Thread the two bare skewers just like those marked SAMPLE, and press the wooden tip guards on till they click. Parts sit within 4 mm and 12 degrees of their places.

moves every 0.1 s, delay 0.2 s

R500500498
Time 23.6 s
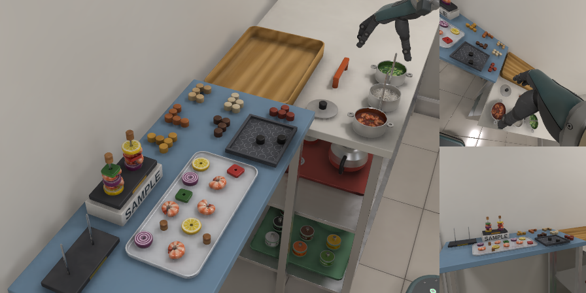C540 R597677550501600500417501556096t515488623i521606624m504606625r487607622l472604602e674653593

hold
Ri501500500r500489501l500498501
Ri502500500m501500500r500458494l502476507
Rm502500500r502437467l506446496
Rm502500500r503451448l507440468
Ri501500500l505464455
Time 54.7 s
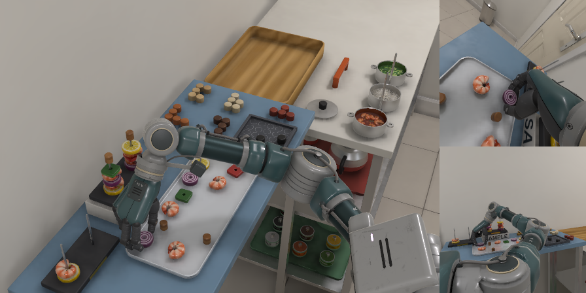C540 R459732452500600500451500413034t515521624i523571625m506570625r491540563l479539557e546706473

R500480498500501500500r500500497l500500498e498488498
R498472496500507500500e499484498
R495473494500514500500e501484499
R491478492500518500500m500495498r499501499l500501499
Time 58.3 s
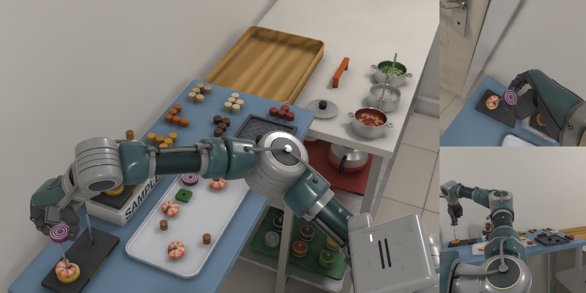C540 R424703428500600500409500541033t515522624i524570625m506569625r490543557l478541552e525673445

R501512499e500503503
R501516499e500504504
R501520499
R500527499
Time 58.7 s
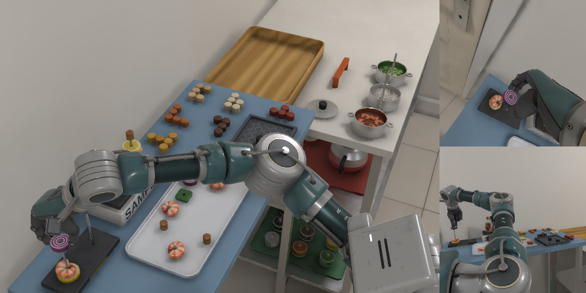C540 R424709428500600500409500541033t515522624i524570625m506569625r490543557l478541552e524676447

R500531499
R500527499t501507499m500495499
R501521499
R501511498
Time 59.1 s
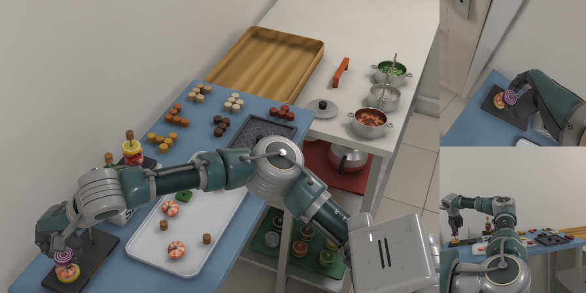C540 R424719428500600500409500541033t515522624i524570625m506569625r490543557l478541552e524680449

hold
hold
R500500499t500505500i500498500m500497499
Rt500502500i500499500m500499500
Rt500499500i500501500m500501500
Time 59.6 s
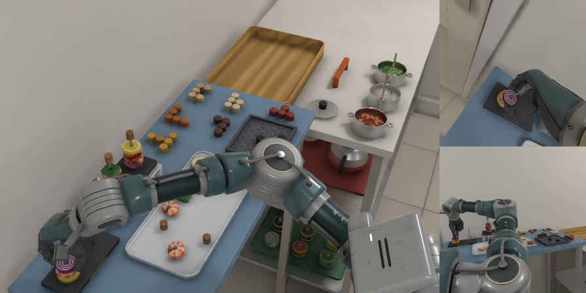C540 R424723428500600500409500541033t515522624i524570625m506569625r490543557l478541552e524682451

R500497499i500502500m500502500
R500488498t500498500i500502500m500502500
R501475498500501500500t500498500i500503500m500502500e500488493
R502462499500504500500t500495500i500506500m500507500r500499501l500499501e500480488
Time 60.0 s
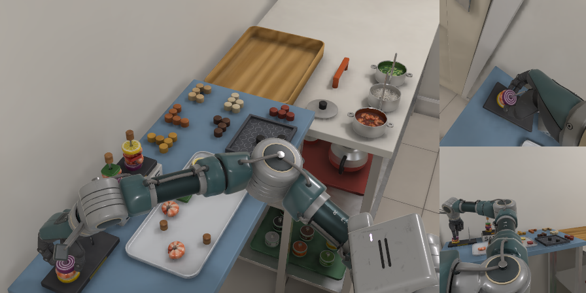C540 R424723428500600500409500541037t515520624i524572625m506571626r490543557l478541552e524682450

R505458500500508500500m500508500r500498504l501498503
R516468503500513500500i500504500r500499504l501498503
R526484506500517500500l500499505
R532497509500519500500r500500502l500500504
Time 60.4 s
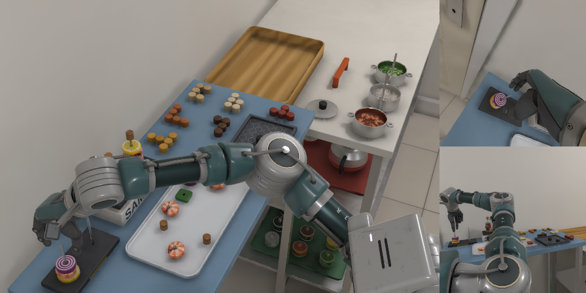C540 R425709428500600500412500548048t515515624i524578625m506578626r490541560l479540554e525675447

R532505509500519500500r500500502l500500503
R531509508500519500500r500500502
R529509507500519500500r500500502l501500501e513494508
R529507507500519500500r500500502e512493506
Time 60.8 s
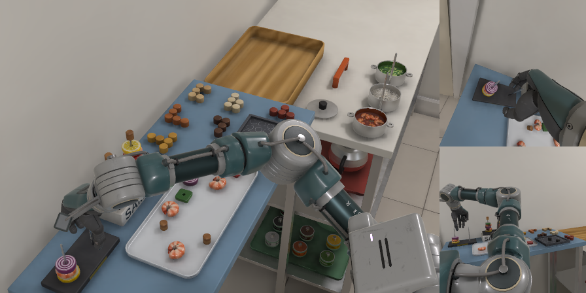C540 R439709433500600500430500571049t515515624i524579625m506580626r490541563l478539558e532670452

R529508507500519499500
R529508507500518499500r500499501
R528509507500518499500r500499501
R529508507500519500500
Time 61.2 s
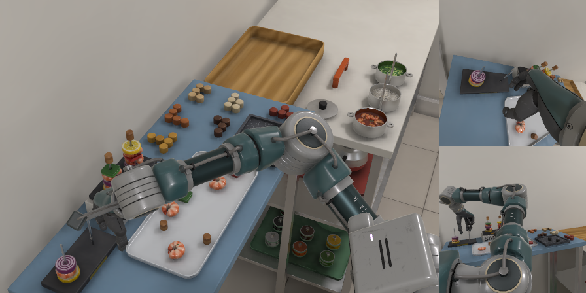C540 R450711436500600500449500586049t515515624i524579625m506580626r490541565l479539559e536668454

R530508508500519500500
R531508508500519499500e512494505
R532509508500519499500e515486501
R533512508500518500500e518482499
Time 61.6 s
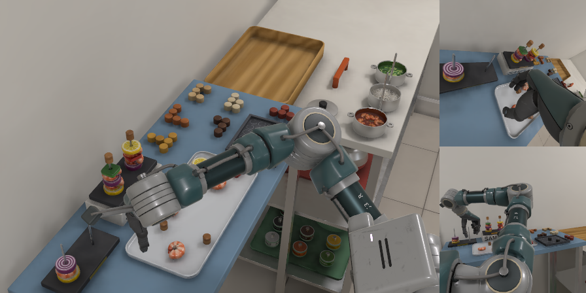C540 R462715439499600500473500596049t515515624i524579625m506580626r490540566l479539559e541668457

R533515508500517500500e518487501
R524517507499511499500e511497504
R512517503500505499500
R504512500
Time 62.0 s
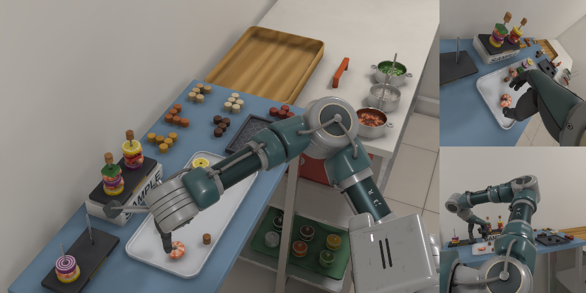C540 R475720443499600500497500600050t515515624i524579625m506580626r490540566l479539559e548662457

hold
hold
hold
hold
R499508500
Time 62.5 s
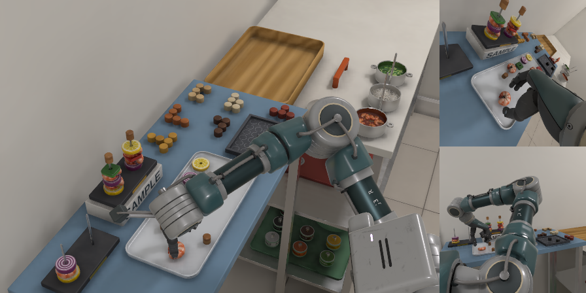C540 R477724444500600500499500600050t515515624i524579625m506580626r490540566l479539559e549663459

R499515500
R500518500
R500514499
R500512499
R500509499
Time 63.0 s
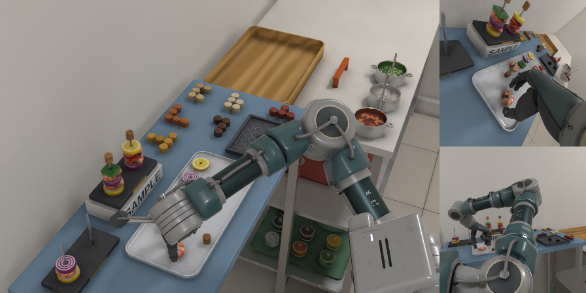C540 R476729444500600500499500600050t515515624i524579625m506580626r490540566l479539559e547665459

R500505499
R501503498m501500500
hold
hold
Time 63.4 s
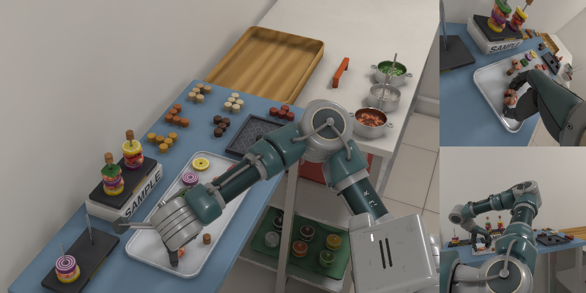C540 R476732444500600500499500600049t515515624i524579625m506580625r490540566l479539559e547667460

hold
R500502499t500505500i500495500m500494500
Rm500490500
Ri500495500m500495500
Rt500505500i500496500m500495500
Ri500496500
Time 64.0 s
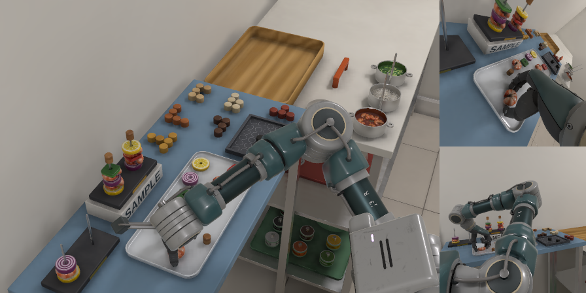C540 R476732444500600500499500600042t515516624i524574625m506573625r490540566l479539559e547667460

Rt500505500i500497500
Rt500502500i499500500m500499500
Rt500507499i499499500m500498499r500500498l500500499
Rt501508499i500498500m500497499r500500497l500500497
Rt501509499i500497500m500496499r500500497
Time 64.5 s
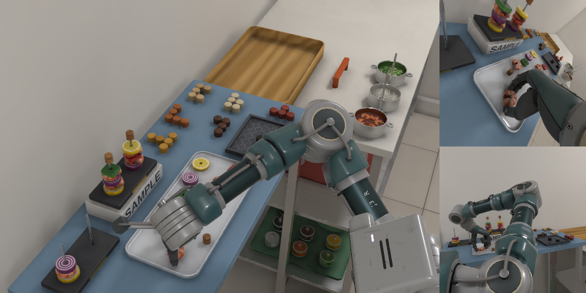C540 R476732444500600500499500600039t515517625i523571625m506571625r490540566l479539559e547667460

Ri500497499r500500497l501500497
Ri500497499m500496499r500500497
Rt500509499r500500497l500501498
R500495499l500501498
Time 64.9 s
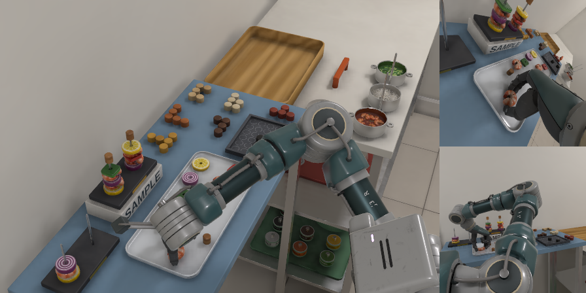C540 R476732444500600500499500600036t515518624i524570625m506570625r490540562l479539556e547667460

R500483499500499500500
R495472497500495500500r500501498l500501498e505488495
R486467494501488500500t500505499r500501499l500501499
R478472492501483500500r499502500
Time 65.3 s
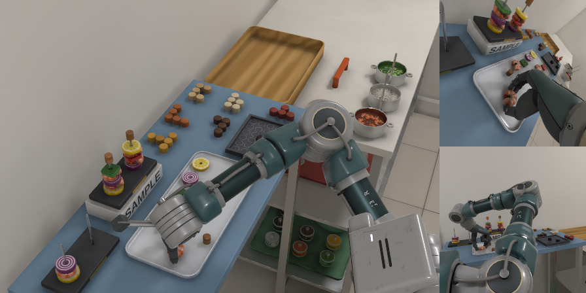C540 R476730444500600500499500600035t515519624i524570625m507570625r490540559l479540554e547666460

R472479492501480500500l500500501
R472484492500480500500t501506499
R472486491500480500500
R473487491500481501500t501507499
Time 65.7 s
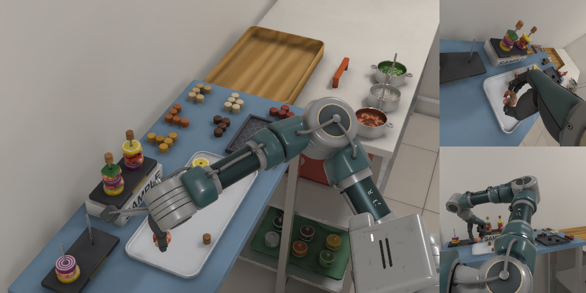C540 R467718442501600500474500597035t515519624i524570625m507570625r490542559l478541553e546663457

R474487492501481501500t500506500
R475487492501480501500e494501496
R475487492500480500500t500505499m500497499
R475487492500480500500t500506499
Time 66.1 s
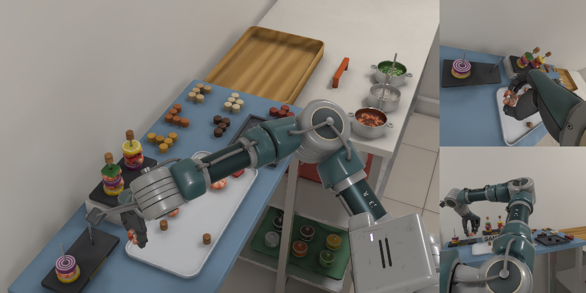C540 R457714439500600500452500588035t515519624i524570625m507570625r490542559l478541553e543664456

R474488492500481500500m500497500
R473487492500481501500
R472486491500480501500
R470485491500480501500
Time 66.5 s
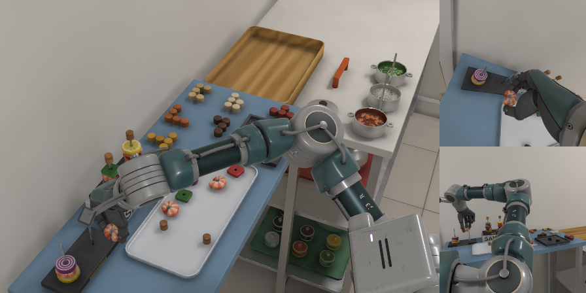C540 R446709436501600500430500571035t515519624i524570625m507570625r490542559l478541553e540665454

R468485490500480500500
R469485490501484500500
R475488492501491500500
R484491494500497501500e488500486
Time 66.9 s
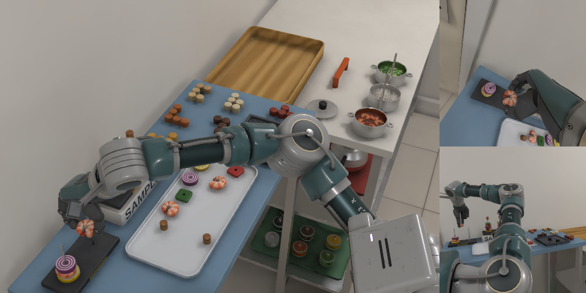C540 R432702433501600500411501546035t515519624i524570625m507570626r490542559l478541553e531669449

R494496497500499501500i499498500
hold
R501500499r500500501
hold
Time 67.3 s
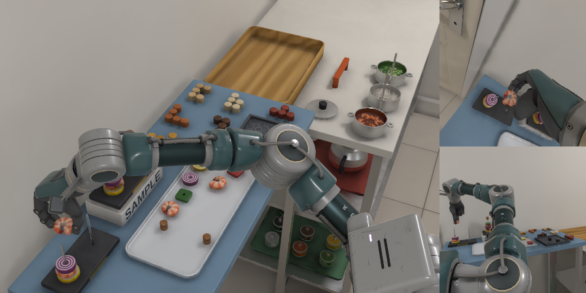C540 R426699431500600500409500541036t515519624i523570625m507570626r490542559l478541553e528669445

hold
R497507493
R495514488
R496517489
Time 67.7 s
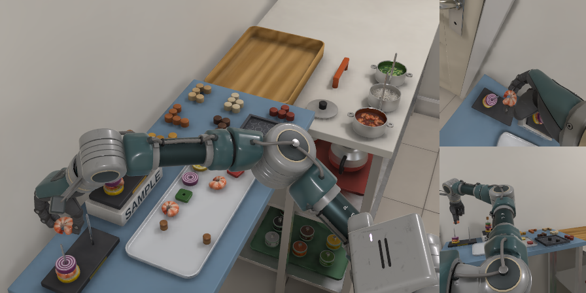C540 R426700431500600500409500541036t515519624i523570625m507570626r490542560l478541553e527669445

R499515495
R501513499
R501515499
R500522498
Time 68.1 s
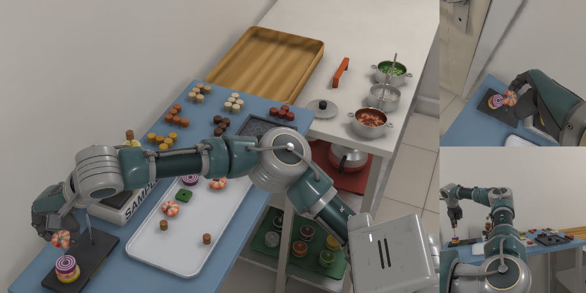C540 R425706428500600500409500541036t515519624i523570625m507570626r490542560l478541553e526671445

R500528498e499510506
R500528499e499509505
R501523499e499508504
R501514499
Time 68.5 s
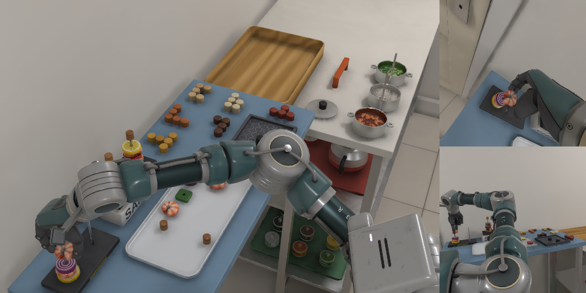C540 R425715428500600500409500541036t515519624i523570625m507570626r490542560l478541554e526674447

hold
hold
Rt500504500i500498500
R500500499t500501500i500499500m500499500
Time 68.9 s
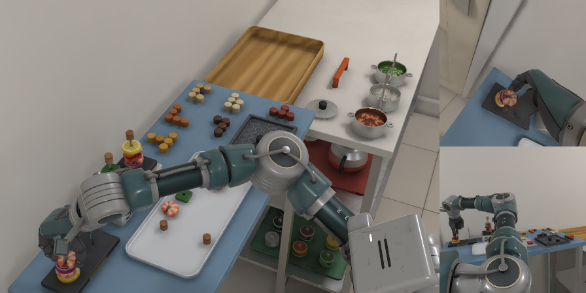C540 R425720428500600500409500541036t515519624i523570625m507570626r490542560l478541554e526676449

Rt500499500i500501500m500501500
R500497498t500499500i500502500m500502500
R500488498t500499500i500503500m500502500
R501476499t500498500i500503500m500503500
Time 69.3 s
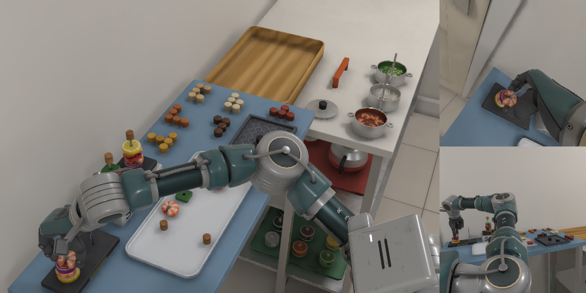C540 R425720428500600500409500541038t515517625i523571625m507571626r490542560l478541554e526676449

R506464502
R514459506t500501500i500502500m500504500r500499503l500499502
R528469514r500498503l501498503e524485515
R540486521m500501500r500498503l501499503e535490528
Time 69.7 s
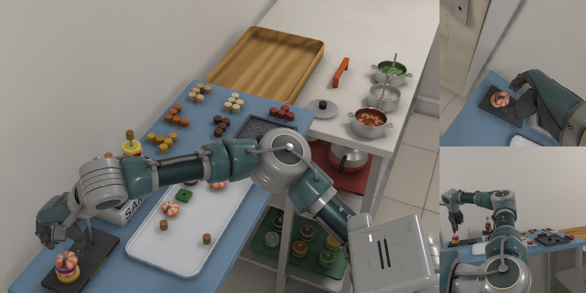C540 R427708430500600500409500541043t515516625i523574625m507574626r490541561l478541554e528672448

R546499528r500499503l501499503e542498535
R544505532499499500500l500500502e542505535
R540509535m500500499l500500502e540509532
R537511537500499499500r500501501e539512528
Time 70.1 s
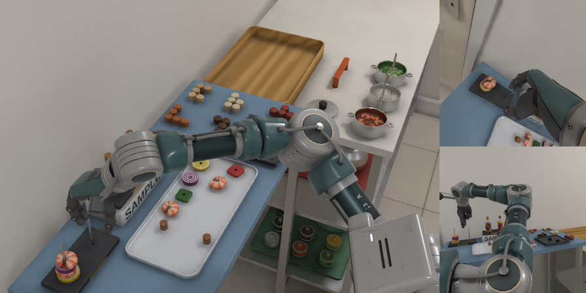C540 R442704438499600500409499541042t515518625i523575626m507576626r490540564l479539558e540669457

R534512539e537514525
R532513540e537517523
R532514541500499500500e537516520
R532515541
